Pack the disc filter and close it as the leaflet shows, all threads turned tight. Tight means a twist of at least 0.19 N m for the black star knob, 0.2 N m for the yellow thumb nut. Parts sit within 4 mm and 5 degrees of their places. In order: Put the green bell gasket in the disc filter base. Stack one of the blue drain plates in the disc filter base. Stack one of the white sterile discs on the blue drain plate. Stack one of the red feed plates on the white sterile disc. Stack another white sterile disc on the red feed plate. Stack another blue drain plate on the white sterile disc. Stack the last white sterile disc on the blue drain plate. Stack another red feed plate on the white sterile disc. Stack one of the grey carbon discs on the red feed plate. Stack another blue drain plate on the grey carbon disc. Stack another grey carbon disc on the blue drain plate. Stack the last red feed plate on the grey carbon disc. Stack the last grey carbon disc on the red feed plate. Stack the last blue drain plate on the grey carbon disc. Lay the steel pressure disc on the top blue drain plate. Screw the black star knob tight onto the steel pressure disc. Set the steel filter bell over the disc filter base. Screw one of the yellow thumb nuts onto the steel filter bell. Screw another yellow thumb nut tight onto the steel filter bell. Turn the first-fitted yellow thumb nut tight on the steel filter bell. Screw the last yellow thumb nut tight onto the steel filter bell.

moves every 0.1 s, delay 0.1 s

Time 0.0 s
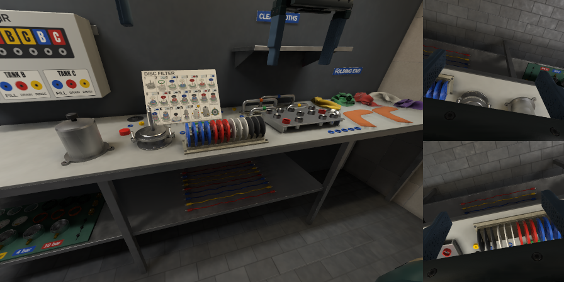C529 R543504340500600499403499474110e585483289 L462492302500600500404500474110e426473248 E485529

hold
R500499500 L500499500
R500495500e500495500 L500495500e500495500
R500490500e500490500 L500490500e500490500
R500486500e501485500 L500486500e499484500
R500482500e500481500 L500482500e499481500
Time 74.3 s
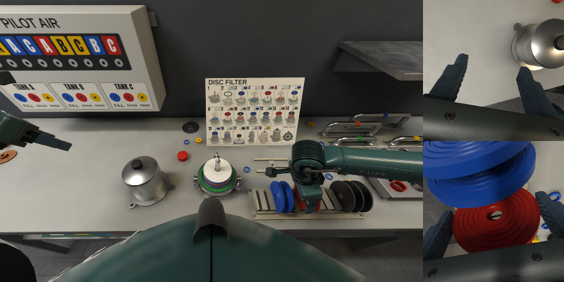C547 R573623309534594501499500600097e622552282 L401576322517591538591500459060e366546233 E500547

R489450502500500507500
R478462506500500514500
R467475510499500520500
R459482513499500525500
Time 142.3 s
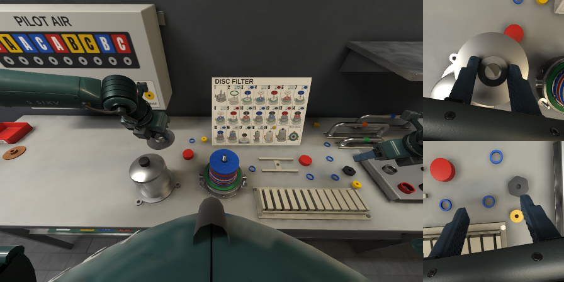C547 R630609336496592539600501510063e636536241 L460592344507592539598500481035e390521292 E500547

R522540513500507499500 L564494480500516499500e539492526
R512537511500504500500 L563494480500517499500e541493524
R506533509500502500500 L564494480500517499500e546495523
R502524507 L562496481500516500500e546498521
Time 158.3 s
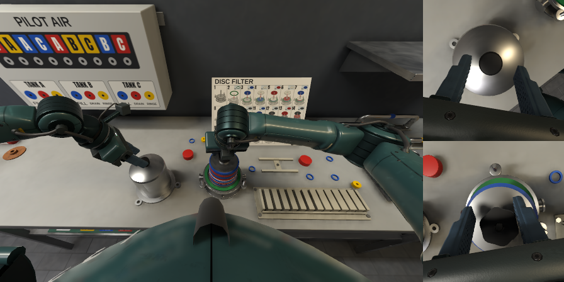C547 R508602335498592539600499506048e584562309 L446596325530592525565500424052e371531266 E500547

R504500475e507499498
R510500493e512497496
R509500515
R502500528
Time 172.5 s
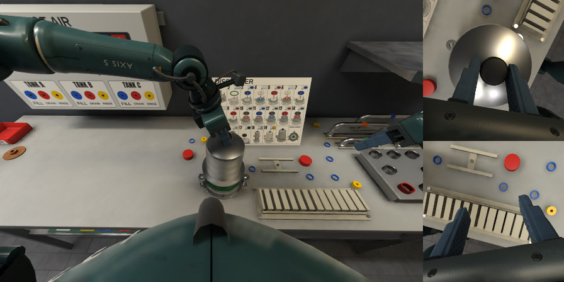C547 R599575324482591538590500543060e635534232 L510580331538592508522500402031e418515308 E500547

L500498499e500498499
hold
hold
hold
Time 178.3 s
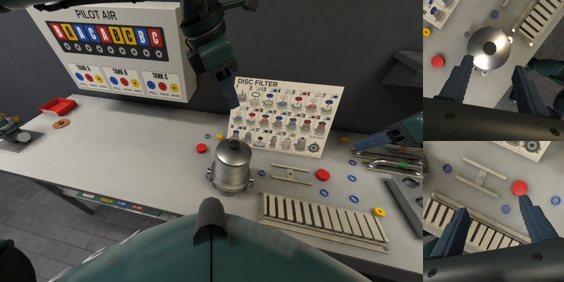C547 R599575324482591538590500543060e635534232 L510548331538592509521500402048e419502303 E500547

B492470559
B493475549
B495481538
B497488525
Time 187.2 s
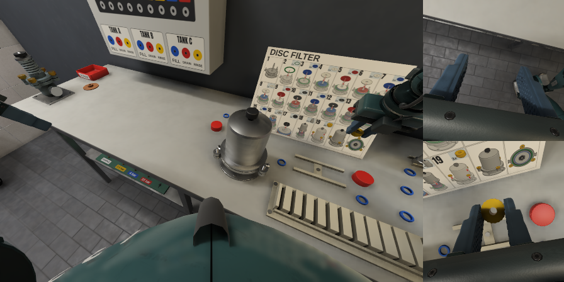C547 R601578336517592535591499458026e634541255 L401558321517591538591500459060e366540238 E500547

hold
hold
hold
R501497499e501495499 L500497500
R501491499e500489498 L500491500e500494501
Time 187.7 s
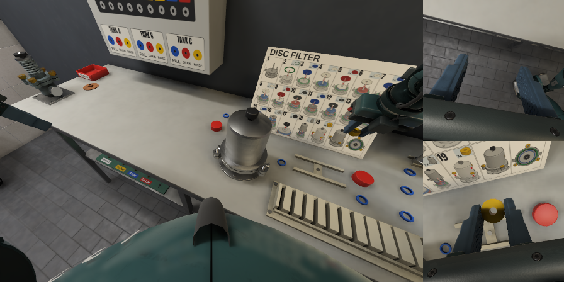C547 R601578336516592535591500459026e634541256 L401558321517591538591500459060e366540238 E500547

R500484500e500484499 L500484500e500487501
R500478500e500481501 L500478500e500481502
R500476500e500480501 L500475500e500478502
R500479500e500481500 L500479500e500480501
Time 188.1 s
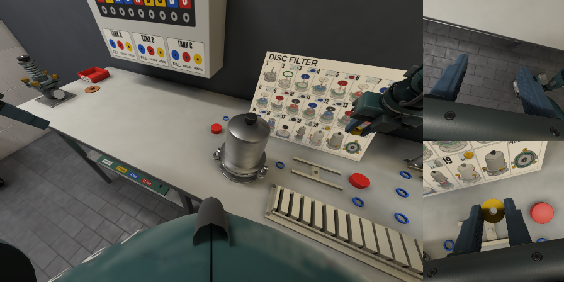C547 R601577336516592535591500459026e634540256 L401557321517591538591500459060e366540239 E500547

R500481500e500481500 L500482500e500481500
R500481500e500481500 L500482500e500481500
R500481500e500481500 L500481500e500481500
R500481500e500481500 L500481500e500481500
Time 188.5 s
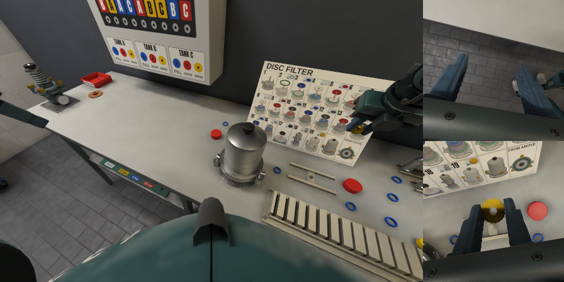C547 R601576336516592535591500459026e634540256 L401556321517591538591500459060e366540239 E500547

R500482500e500481500 L500481500e500481500
R500482500e500481500 L500482500e500481500
R500482500e500481500 L500482500e500481500
R500483500e500481499 L500483500e500482499
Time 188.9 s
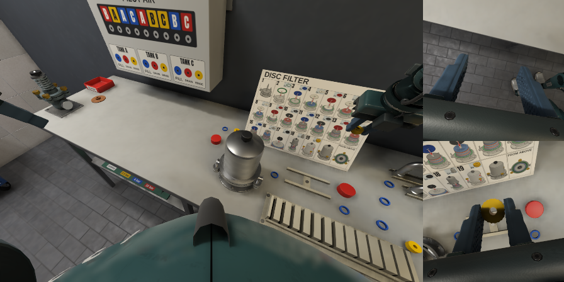C547 R601576336516592535591500459026e634540256 L401556321517591538591500459060e366540239 E500547

R500487500e500482499 L500487500e500483498
Re500489499
hold
hold
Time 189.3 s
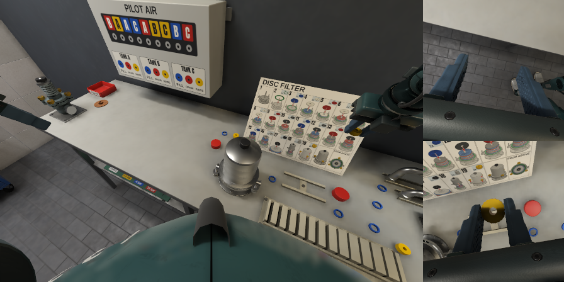C547 R601578336516592535591500459026e634541256 L401558321517591538591500459060e366540238 E500547

hold
hold
B500501499
B501504492
B503510478
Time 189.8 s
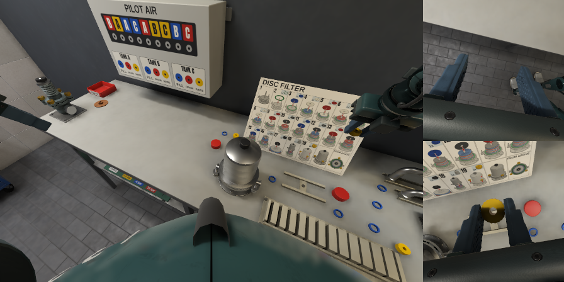C547 R601578336516592535591500459026e634541256 L401558321517591538591500459060e366540238 E500547

B505518463
B507524449
B509529439
B510532433
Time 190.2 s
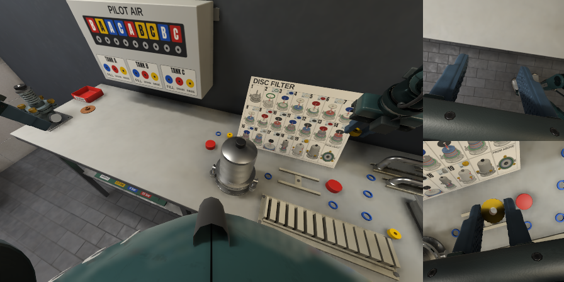C547 R601578336516592535591500459026e633541253 L401558321517591538591500459060e364540242 E500547

B511533430
B511532431
B510530436
B508526446
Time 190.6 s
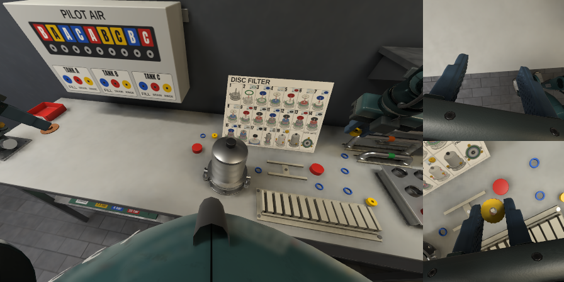C547 R601578336516592535591500459026e633541253 L401558321517591538591500459060e365540242 E500547

R500500500 L501499500 B506520458
B504513472
B501505487
hold
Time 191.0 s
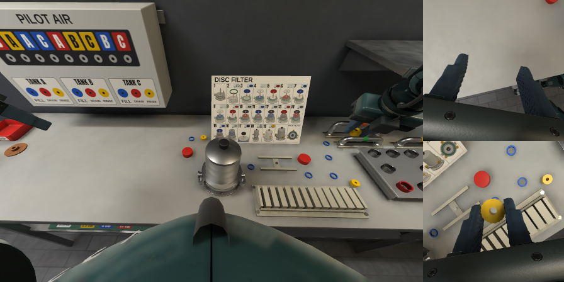C547 R601578336516592535591500459026e634541256 L401558321517591538591500459060e366540238 E500547

hold
hold
hold
hold
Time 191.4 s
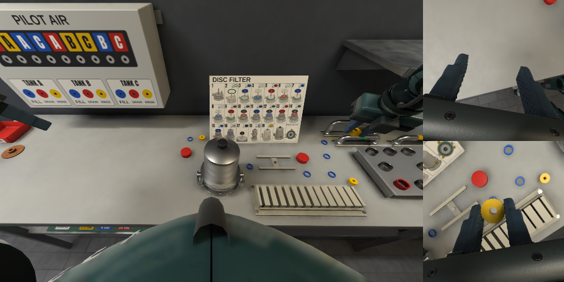C547 R601578336516592535591500459026e634541256 L401558321517591538591500459060e366540238 E500547

hold
R495502499500496500500 L506504504500502500486
R488504497500491500500 L513510510500505500500
R478509495500484500500 L525518519500508500500
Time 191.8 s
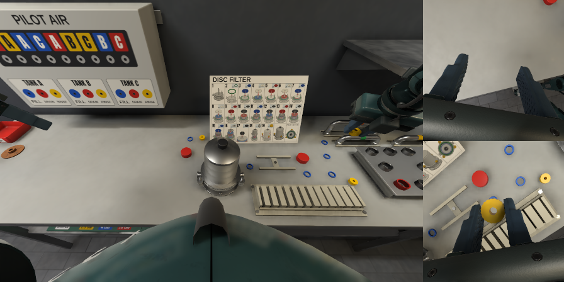C547 R600578336516592536592500461026e634541256 L402558322518591538591500458060e366540239 E500547

R469512493500478500500 L535525527500511500500
R463514491500473500500 L542530532500514501500
R461514491500471500500 L544531533500515501500
R460515491500471501500 L545531533500515500500
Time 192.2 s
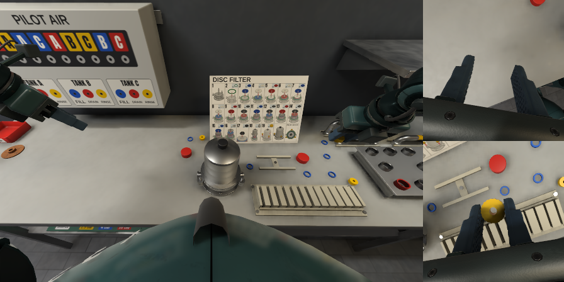C547 R588583333505592539600499490026e634541255 L415568333522591535583501444046e367533250 E500547

R460515490499471501500 L545531533500515500500e518484550
R460515490500470500500 L545532534500515500500e523486552
R461515490500470500500 L545531534500515500500
R460515490500471500500 L545531533500515500500
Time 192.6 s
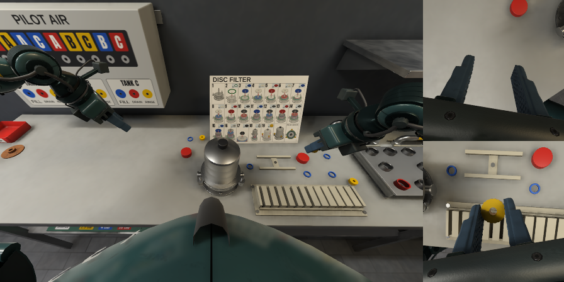C547 R571589328487592537594500533026e634543258 L434582347529592528569501427046e374526272 E500547

R460515490500471500500 L545531533500515500500
R460515490500471500500 L545531534500515500500
R461514490499471500500 L545531534501515500500
R461514490499471500500e488512527 L545531533501515500500
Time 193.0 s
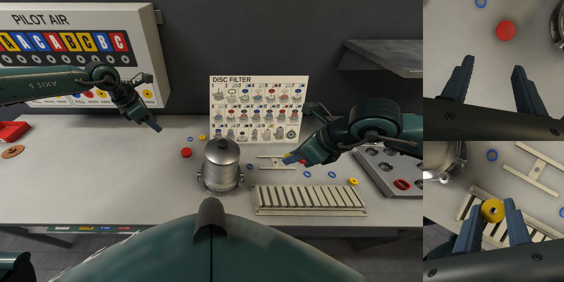C547 R554596324473592528572499570026e631548266 L453595361534592520551500414046e389529293 E500547

R461515491500471500500e487512527 L545531533500515499500
R465517492500474501500e485513525 L544530533500514500500
R470521492500478500500 L542531531500513500500
R479525494500484500500 L537532526501511500500
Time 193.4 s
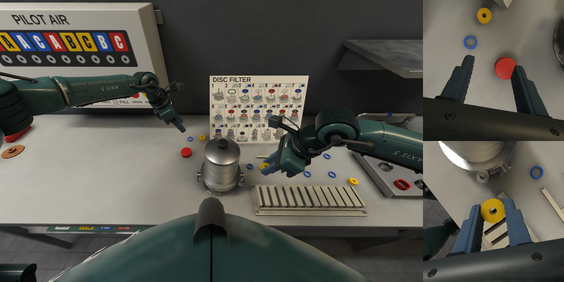C547 R538602319464592514537500593026e625554277 L471608376537592512531500405046e410539309 E500547

R486528496500490500500 L531534520501509500500
R494524499 L522534513501506500500
R499517499500499500500 L516533507
R500509500 L509526503
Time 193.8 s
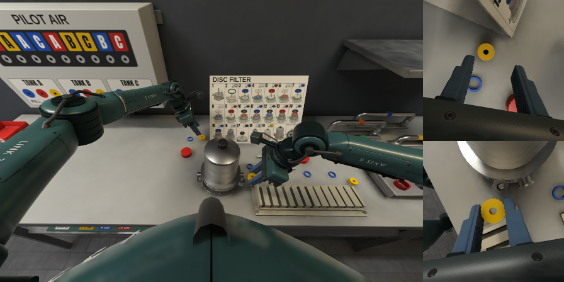C547 R531613318462592508521500598026e620560281 L484622384538592507518500402046e433552315 E500547

R500503500 L505517502500500500500
L501508501
hold
hold
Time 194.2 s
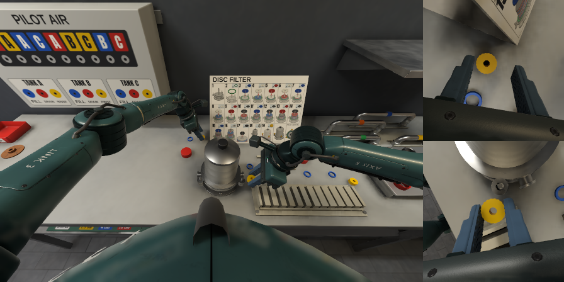C547 R531615318462592508521500598026e620561281 L487630385539592507517500402046e442558314 E500547

hold
L501508506500500500496
L502513507
L503511502
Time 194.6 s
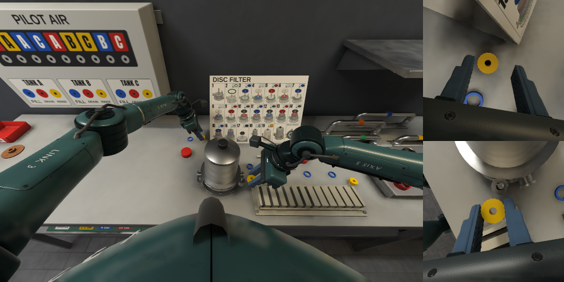C547 R531615318462592508521500598026e621561281 L487631387538592507518500402046e446559314 E500547

hold
hold
hold
hold
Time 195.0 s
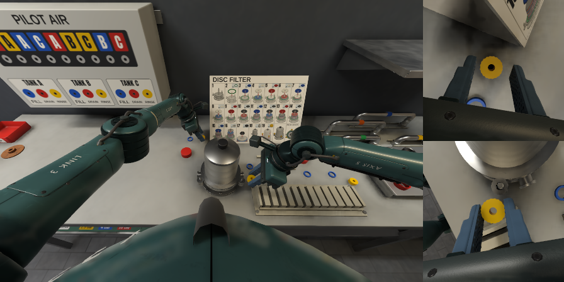C547 R531615318462592508521500598026e621561281 L487634387539592507518500402042e454562313 E500547

hold
hold
L500500500500500500460
L500500500500500500460
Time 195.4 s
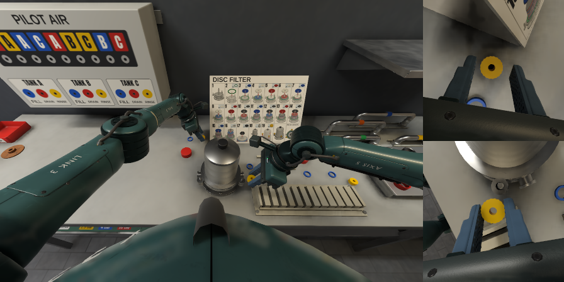C547 R531615318462592508521500598026e620561281 L487634387538592507518500402042e454562313 E500547

L500500500500500500460
hold
hold
hold
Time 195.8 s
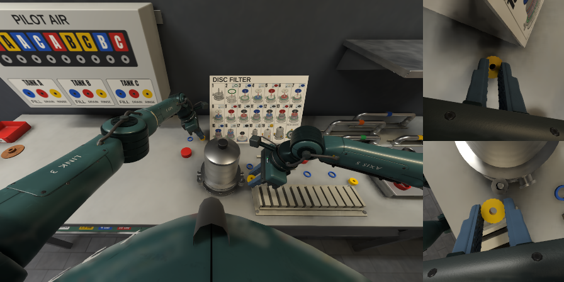C547 R531615318462592508521500598026e620561281 L487634387538592507518500402008e454561313 E500547

hold
hold
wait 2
L500500500500500500540
L500500500500500500540
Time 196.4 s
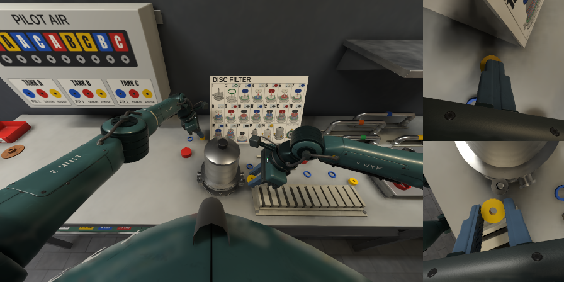C547 R531615318462592508521500598026e620561281 L487634387538592507518500402000e454561313 E500547

L500500500500500500540
L500500500500500500536
hold
hold
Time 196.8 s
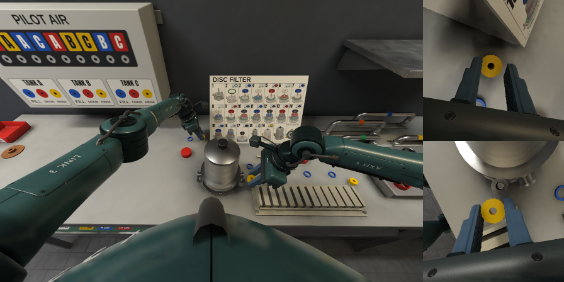C547 R531615318462592508521500598026e620561281 L487634387538592507517500402032e454561313 E500547

hold
hold
L500499500
L500496500
L499490501
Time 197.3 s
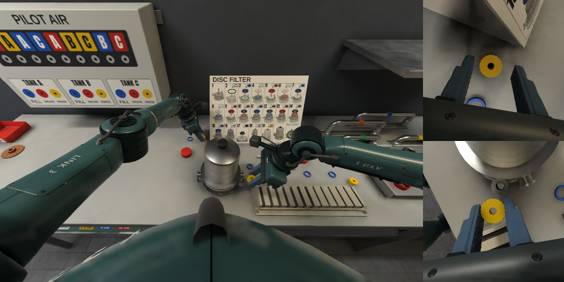C547 R531615318462592508521500598026e620561281 L487634387539592507517500402046e453561313 E500547

L499485500
L500485500
L500488500
L501493500
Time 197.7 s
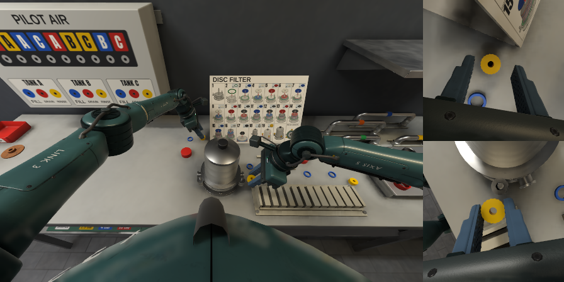C547 R531615318462592508521500598026e620561281 L487629387538592507518500402046e445557314 E500547

hold
hold
hold
L500504500500500500496
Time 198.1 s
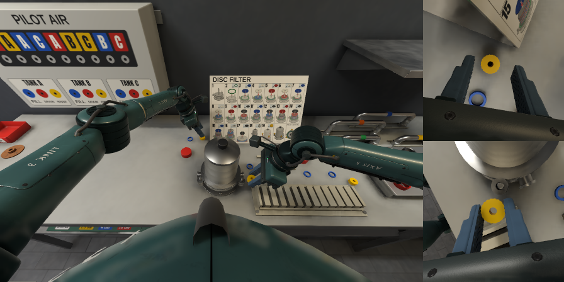C547 R531615318462592508521500598026e620561281 L487627387538592507518500402046e444556315 E500547

L500509500
L501513501
L502515501
L501513499
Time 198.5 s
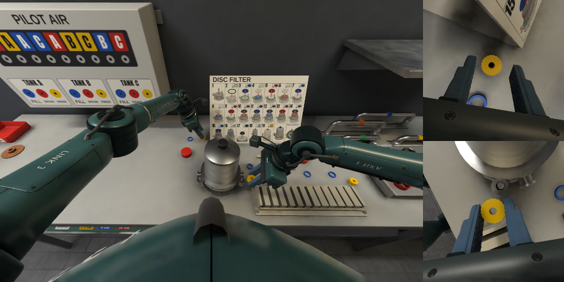C547 R531615318462592508521500598026e620561281 L487631388539592507518500402042e448559314 E500547

L500508498500500500460
L499504499500500500460
L500502500500500500467
hold
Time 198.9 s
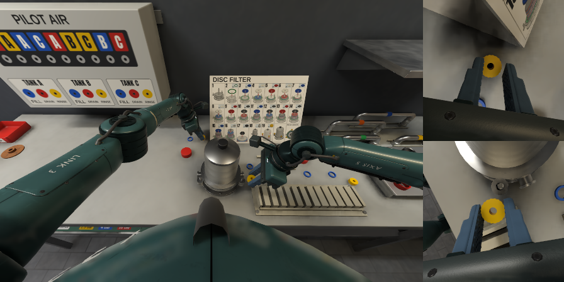C547 R531615318462592508521500598026e620561281 L487634387539592507517500402020e453561313 E500547

hold
L500500500
hold
hold
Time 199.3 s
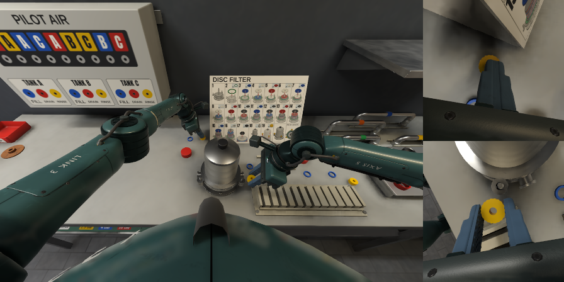C547 R531615318462592508521500598026e620561281 L488634387539592507518500402000e454561313 E500547

hold
hold
L500500500500500500540
L500500500500500500540
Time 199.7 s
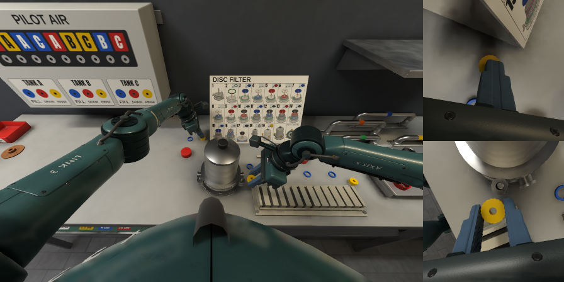C547 R531615318462592508521500598026e620561281 L488634387539592507518500402000e454561313 E500547

L500500500500500500540
L500500500500500500537
hold
hold
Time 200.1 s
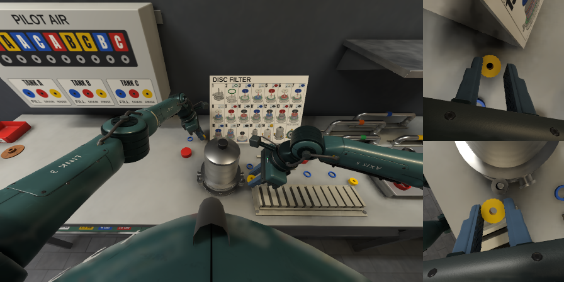C547 R531615318462592508521500598026e620561281 L488634387539592507517500402031e454561313 E500547

hold
hold
L500498501
L500495502
